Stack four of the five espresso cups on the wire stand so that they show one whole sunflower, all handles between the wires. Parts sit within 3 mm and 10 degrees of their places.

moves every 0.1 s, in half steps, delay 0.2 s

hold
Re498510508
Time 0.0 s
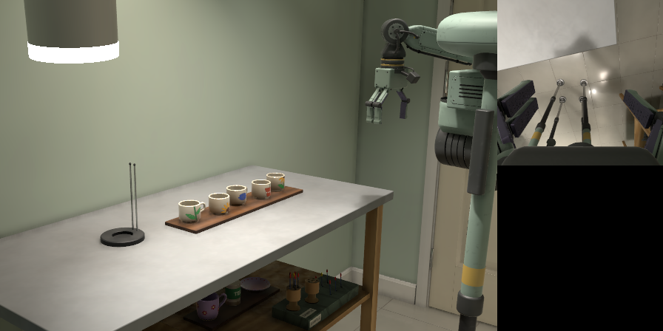C514 R597565655500600500578500563120e682530640

Re495526521
hold
hold
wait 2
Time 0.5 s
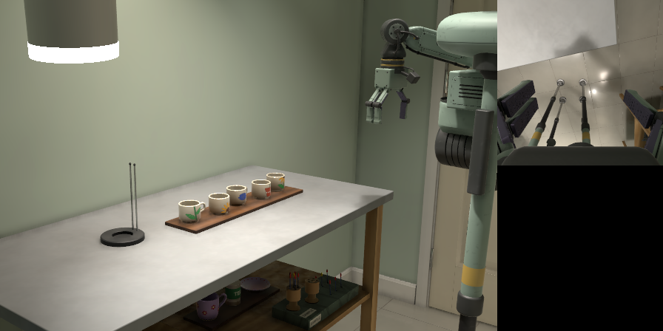C514 R597565656500600500578500563120e682533643

hold
B500503501
B501508504
B503515509
B504521513
B504527515
B504532518
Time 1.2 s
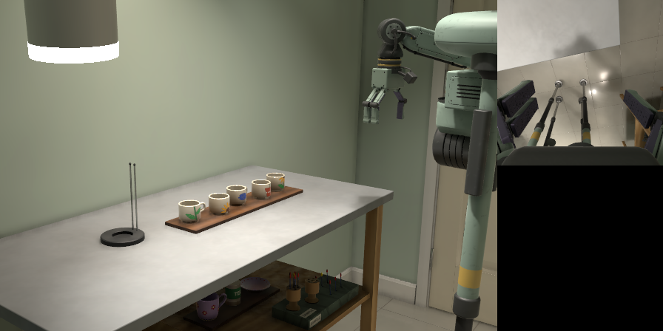C514 R593565653500600500577500564120e678533642

B505536521
B506540523
B506541523
B506542523
B506541524
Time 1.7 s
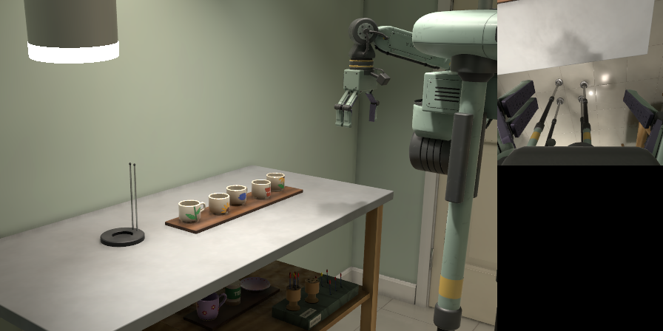C514 R570565639500600500572500569120e655533633

B506539523
B505537522
B505534519
B504530516
B504524513
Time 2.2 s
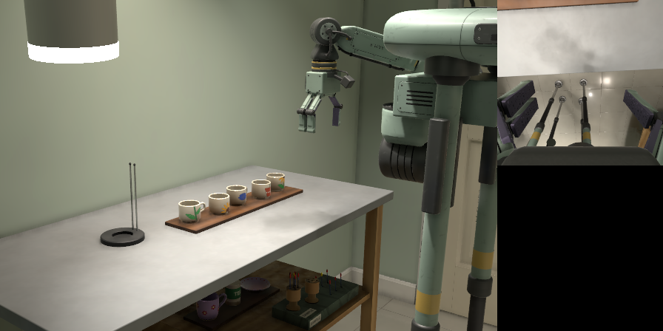C514 R544565619500600500566500575120e629533621

B503517510
B502510507
hold
hold
hold
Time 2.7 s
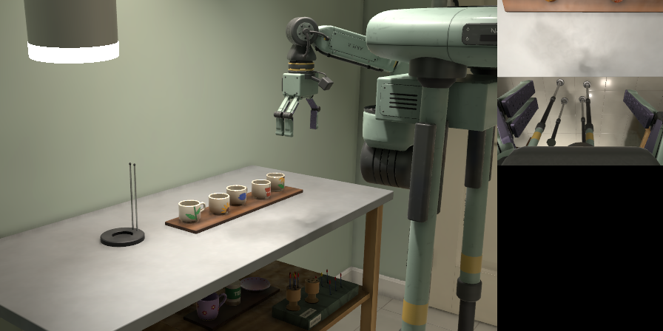C514 R530565608500600500563500578120e615533613

R493508512501508502460
R483518526505518504460
R474530544508532509460
R467540558513544513460
R465546567518552512500
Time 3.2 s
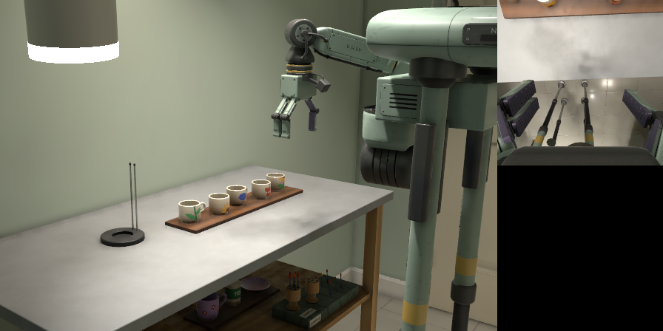C514 R528567610499600501567500574116e615533614

R464546568521554513500
R462546569521554513500e478498510
R462546569521554510500e465512523
R463546571523556506500e453508527
R463546571522556504500e441520535
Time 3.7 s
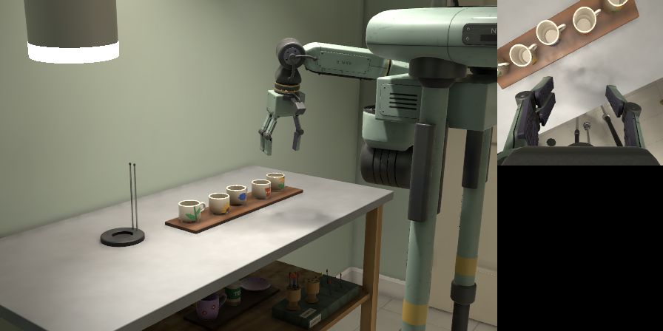C514 R519578627493598518593500536076e612533615

R464544568523554502500e433518533
R464548568524554500500
R469548562523550499500
R479544551518544498500
R489536534513528498500
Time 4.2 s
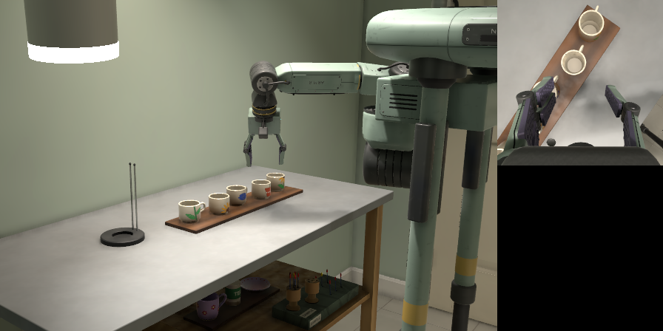C514 R509591645506592538599499487076e596536623

R498526518507514500500
R502514506503506501500
hold
hold
hold
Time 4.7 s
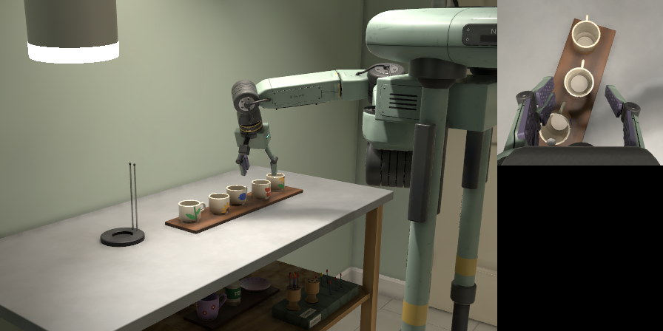C514 R506600653517588544593500464076e586537625

hold
hold
hold
R499500498
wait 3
R502514506
R502530513
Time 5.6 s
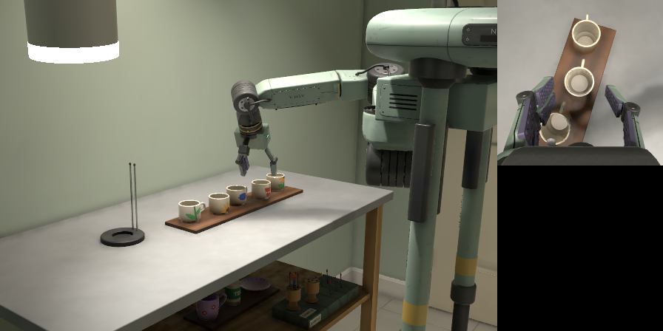C514 R506600653517588544593500464076e586537625

R504544517
R505546518
R507540514
R505532511500500500490
R503522508
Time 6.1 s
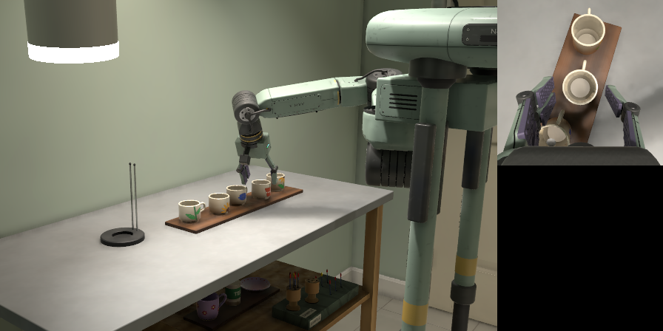C514 R507608656517588544593500464076e586541627

R502512506500500500470
R501506502
hold
R500502500
hold
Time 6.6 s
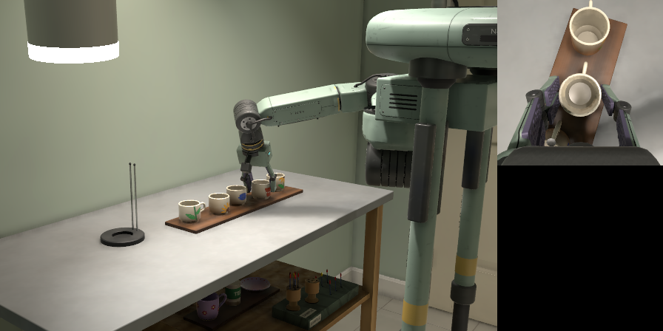C514 R508613658517588544593500464056e586544627

hold
R500488500
R500468500
R499440498500502500500
R498424494
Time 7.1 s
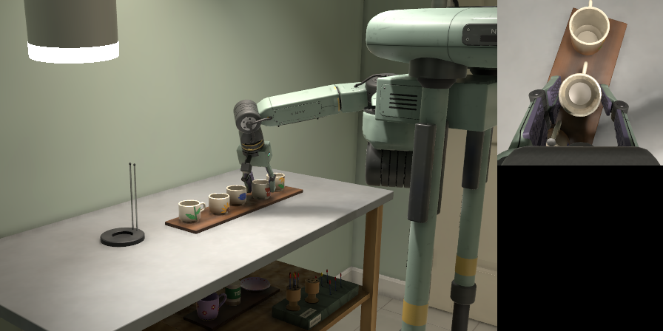C514 R508612658517588544593500464056e586543627

R493424478e493468490
R485436457502502499500
R475454430
R469472410499504498500
R466486400
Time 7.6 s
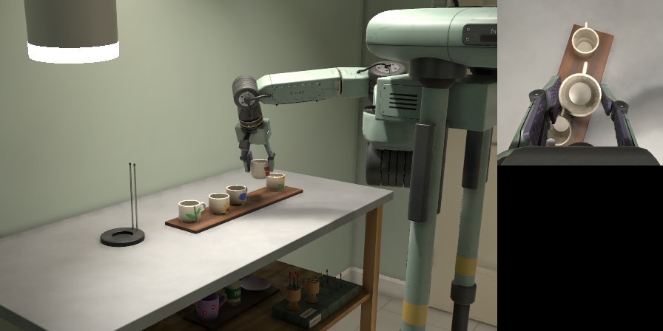C514 R506595654517588544593501463055e586535625

R463492395
R460496394500502500500
R458498395500504500500
R452500400
R445502400498502501500
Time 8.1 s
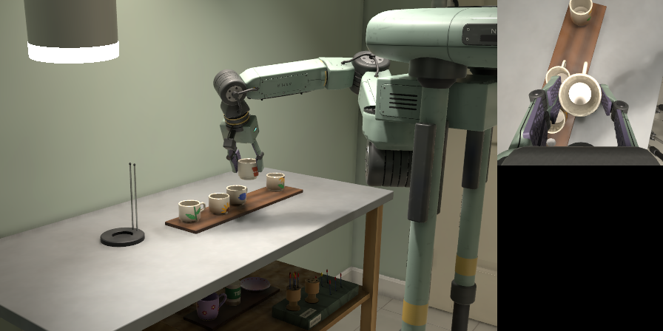C514 R497591627518588544592500461055e573529623

R439506409
R432508413498502501500
R426508419498504501500
R420510421e394516468
R416514426500502500500
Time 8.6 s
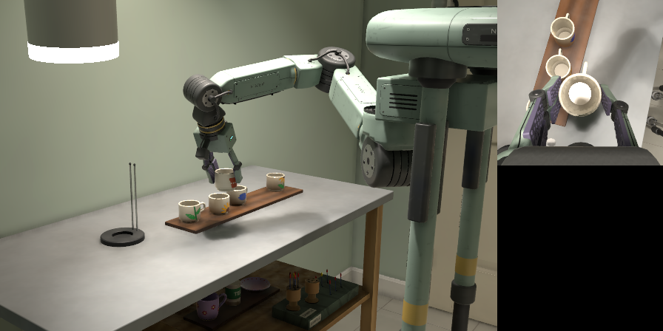C514 R482591602520588543591500459055e549528619

R412516434
R407516437498502501500
R407516440499502503500
R406518443
R403518445501500502500
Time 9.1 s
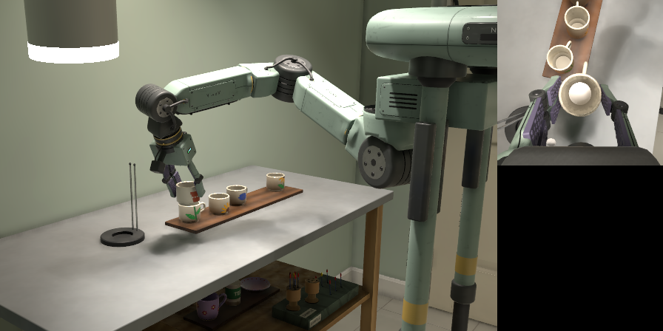C514 R460595583521588542590499456055e521532607

R404518447501502502500
R405520448
R411522464499500503500
R419524484499500503500e455518426
R436526516e473512449
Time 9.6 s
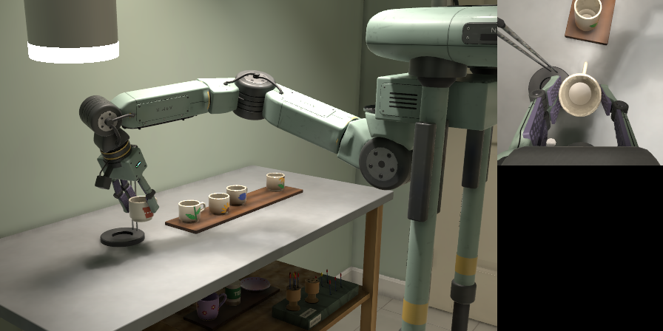C514 R434600567523588542589499454055e499541586

R451524542e487518477
R471520551499500503500
R485514539
R493506522501500502500
hold
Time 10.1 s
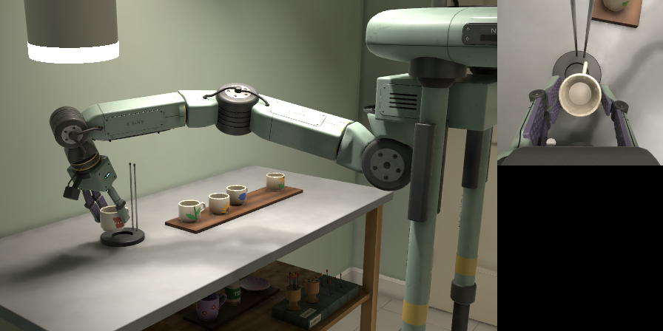C514 R419606571522589541588499453055e491546575

hold
hold
R506504508
R513508515
R516510520500502500500
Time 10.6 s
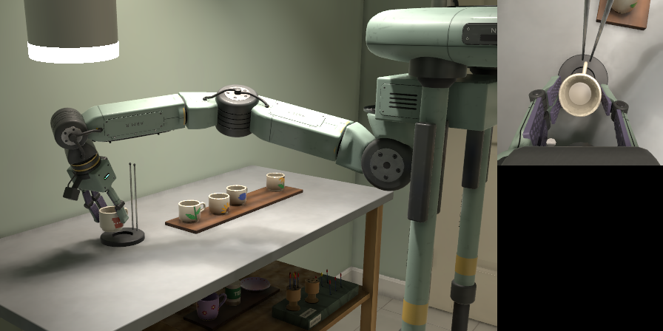C514 R419607574522588541588500453055e491547575

R517512522
R515512519
R510512515
R506514508
R502518503
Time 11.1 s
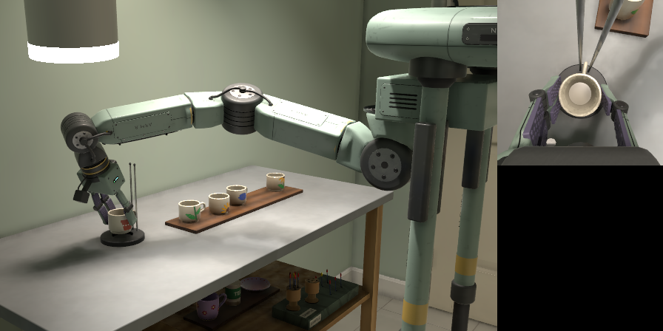C514 R423610579522588541588500452055e494547581

R500520500
R499518498
hold
hold
R500504500500500500516
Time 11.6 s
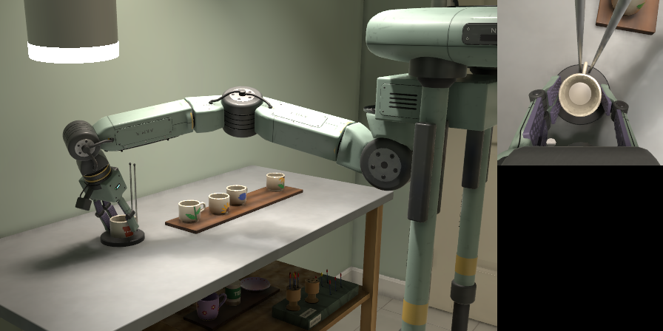C514 R423614580522588541588500452055e494549583

hold
hold
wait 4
R500498500
hold
hold
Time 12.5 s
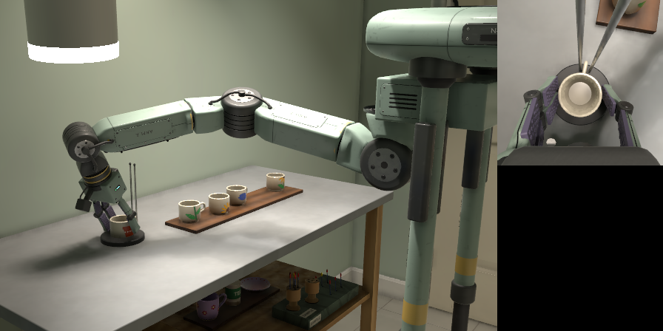C514 R423615579522588541588500452068e494549583

R499498498
R497484492
R494470484
R493456476
R496450469500500500504
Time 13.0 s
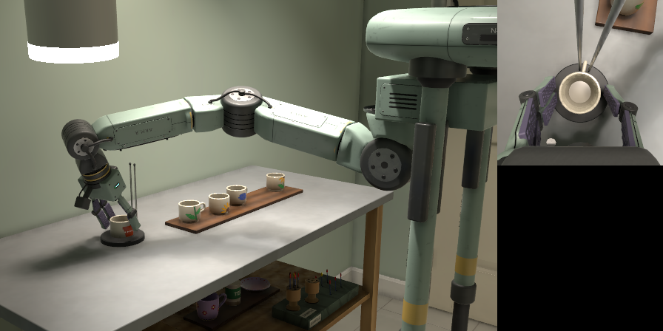C514 R423613578522588541588500452072e494548582

R509454463
R525464454500502500500
R543476449
R554484447
R557492452500502500500
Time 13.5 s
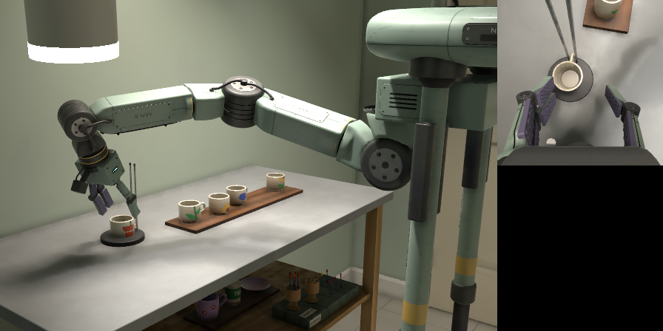C514 R425601568522588541588501452076e494542579

R557496459499504498500
R554498476
R550496493
R545496513
R542494530499502498500
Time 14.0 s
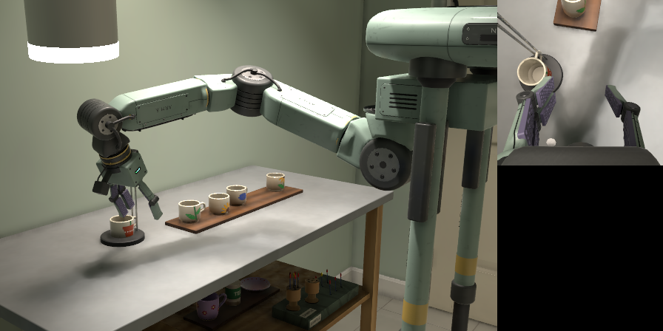C514 R440600559522588541587501451076e499537584

R537494552
R533494567501504497500
R530494584
R525492594500502500500
R524490604500502500500
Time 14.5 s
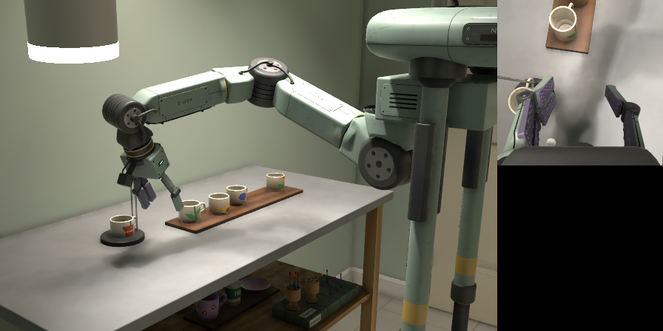C514 R450598571524588541586500449076e508533595

R523492603500504500500
R523502591
R520510576
R515516550
R508520526
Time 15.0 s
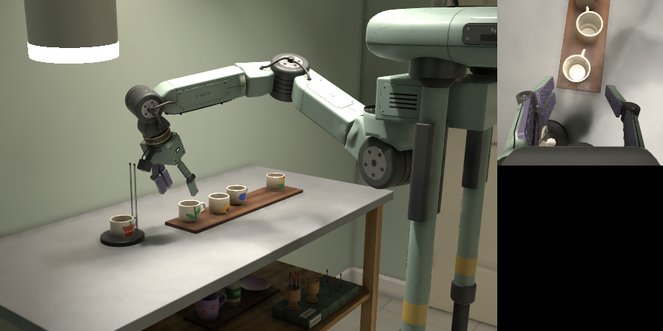C514 R456597596524588540585500447076e522531607

R503514508
hold
R500500500500502500500
hold
hold
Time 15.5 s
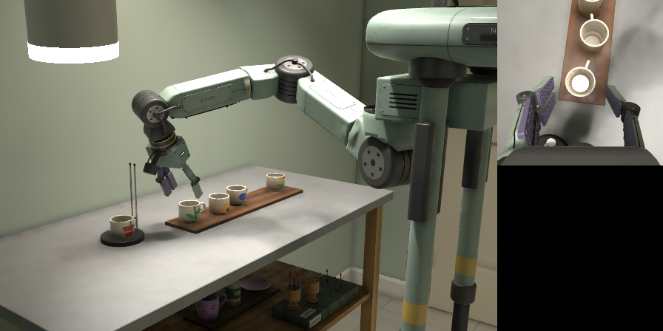C514 R458600601525588540585500447076e526532610

R503512505
R507528510
R509540513
R510546515
R509540513
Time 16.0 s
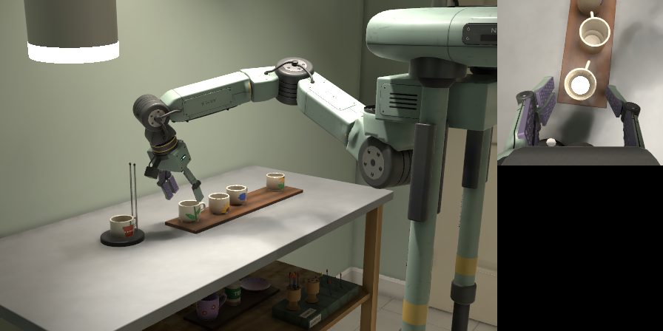C514 R459604603525588540584500447076e526534611

R508532512500500500490
R506522508
R503512505500500500470
R501504502
R500502500
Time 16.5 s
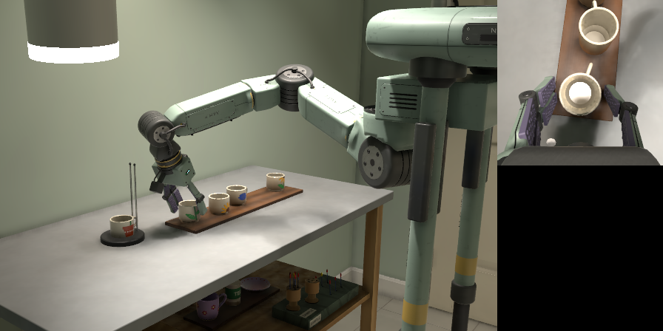C514 R461613606525588540584500446069e527538614

hold
hold
R500488500
R498472497
R492460484500498500500
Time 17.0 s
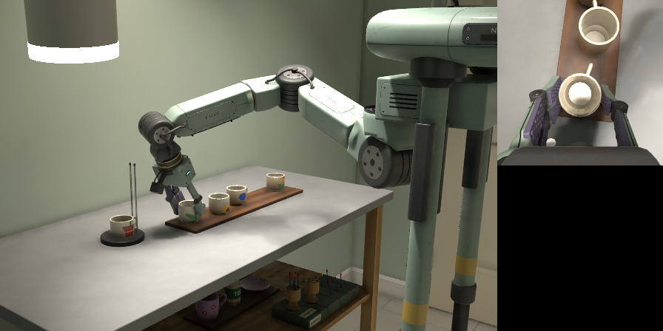C514 R461613606525588540584500446055e527538614

R482458466500494500500
R470460441500492500500
R460464419500492500500
R453472409502490499500
R449476402500488500500
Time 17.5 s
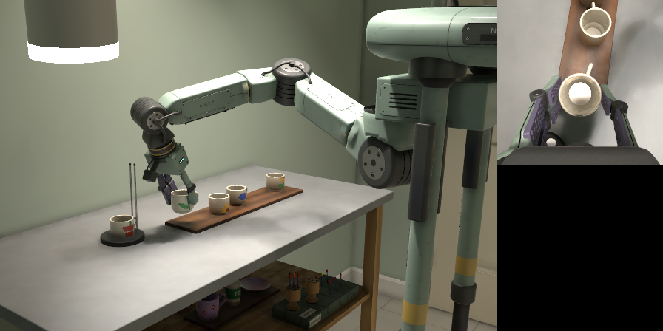C514 R456603597523588540587500450055e524534610

R447478408500490500500
R443476408500490500500
R439480420500490500500
R436482434501490502500
R435484454501492502500
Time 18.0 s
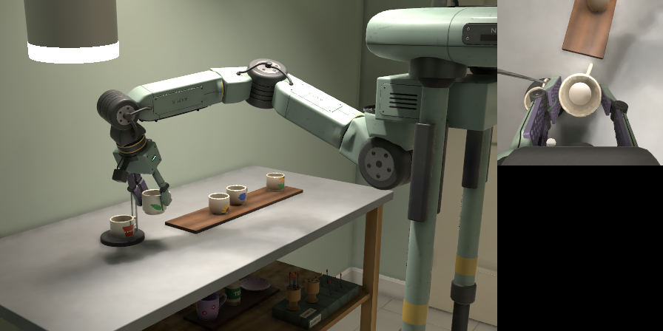C514 R442596572520588543591499459055e508534595

R436488473499492503500
R441496494498494501500
R444502514500494500500
R454510536501494502500
R465516548501494502500
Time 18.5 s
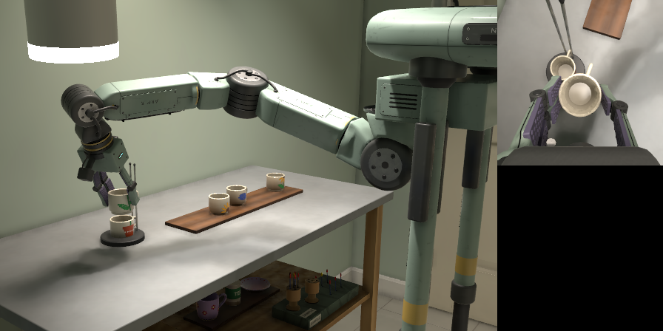C514 R425594564518588543593499464055e496537579

R478518546501494502500
R489512534
R496506519
hold
hold
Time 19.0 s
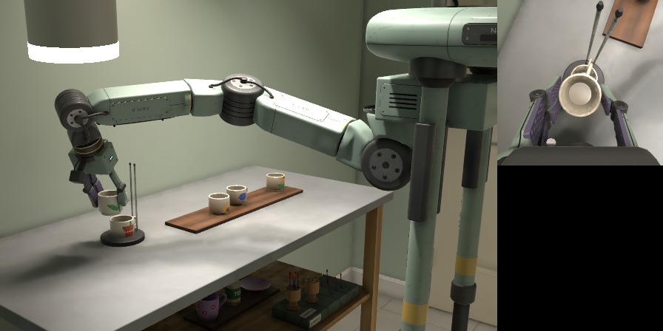C514 R419597573515588545595500468055e494541577

hold
R506502508
R511506517
R516510520
R517512522
R515512519
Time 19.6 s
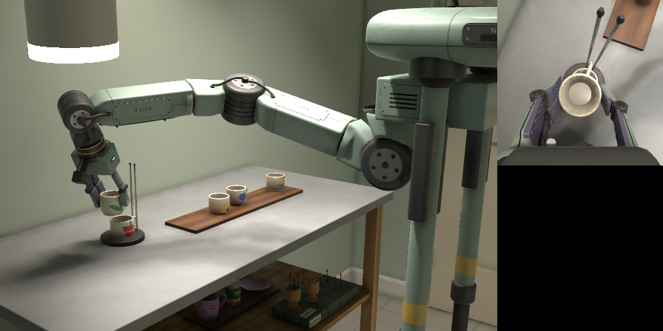C514 R420598575515588545595500468055e495541579

R512512514
R507516507
R502518503
R500518500
R499516498
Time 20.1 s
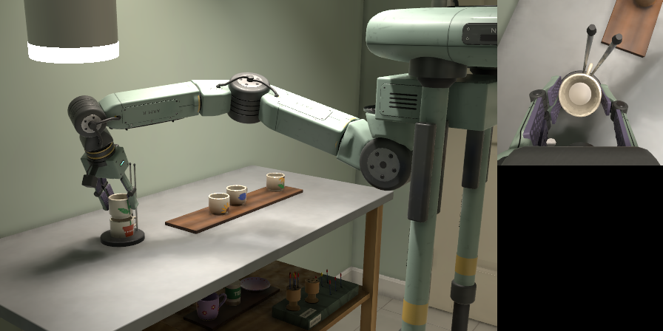C514 R423601579515588545595500468055e498541585

R500512500
R500504500
hold
hold
R500502500500500500516
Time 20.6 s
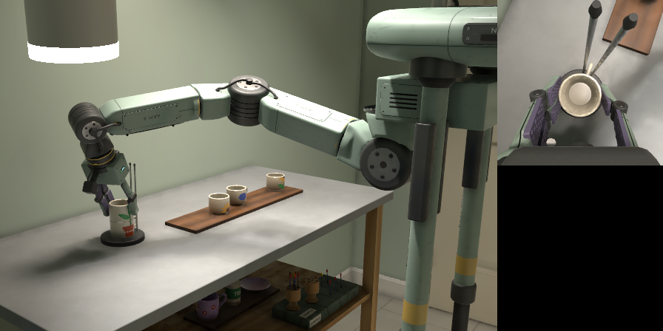C514 R423604579515588545595500468055e497542585

hold
hold
hold
hold
hold
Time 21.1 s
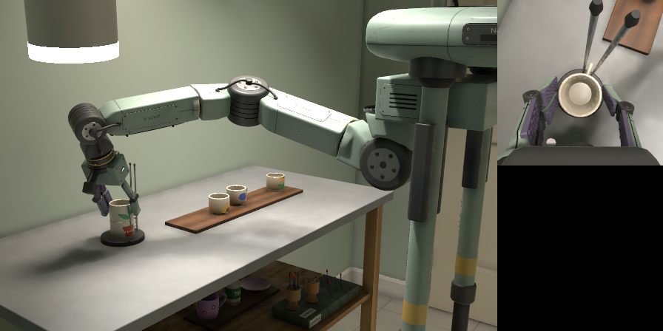C514 R423605579515588545595500468070e497543585

R498490497
R497474488
R498456487
R504444499
R518438527500498500505
